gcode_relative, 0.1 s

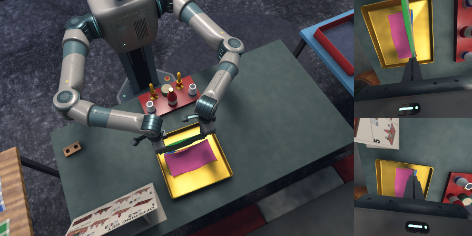R 711 -109 197, 3 0 -100, -100 8 -3, 2. L 727 105 197, 3 0 -100, -100 7 -3, 2. Base. Camera 1054 -123 1274, -38 13 -92, 41 91 -4

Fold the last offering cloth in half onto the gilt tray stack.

T1 G91 G1 X11.4 Y0.5 Z-2.3 A-0.3 B-2.0 C0.5 S3.0
T2 G91 G1 X10.6 Y1.2 Z-2.7 A-0.3 B-2.0 C-0.2 S3.0
